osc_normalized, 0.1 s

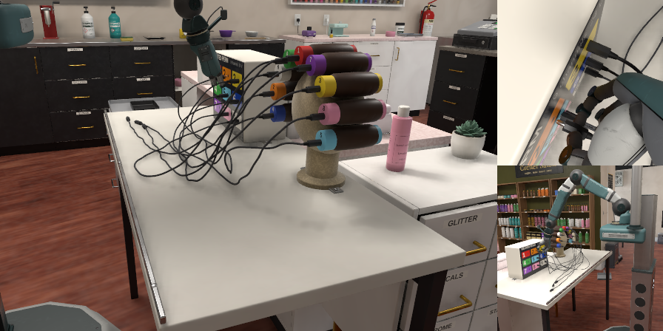R 623 156 157, 39 63 -67, -2 -72 -69, 1, tips 20 34 106, 22 56 108, 7 45 62. Camera 254 -1036 370, 34 87 -36, 93 -36 2

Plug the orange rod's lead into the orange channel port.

[0.016, -0.002, -0.003, 0.000, 0.000, 0.000, 1.00, 0.000, 0.000, 0.000, 0.000, 0.000, 0.000, 0.000, 0.000, 0.000]
